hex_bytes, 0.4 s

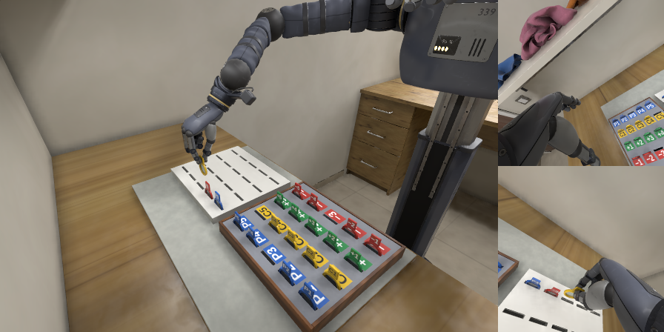R -130 336 582, -5 100 -3, -88 -6 -47, 0, tips 15 41 125, 17 55 126, 6 44 69, -10 40 62, -21 40 56. L 181 -4 313, 0 100 0, 78 0 63, 96, tips 15 12 123, 21 -106 124, 4 -106 125, -13 -107 122, -28 -104 102. Base. Camera 1325, -1 53 85, 100 3 0

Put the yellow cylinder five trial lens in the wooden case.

C4165A77A7F4804802FFF8008008008008008007FF8017DE8008017EB8008097F1800800800800800800000800800800800800800800800800800800800800800800800800800
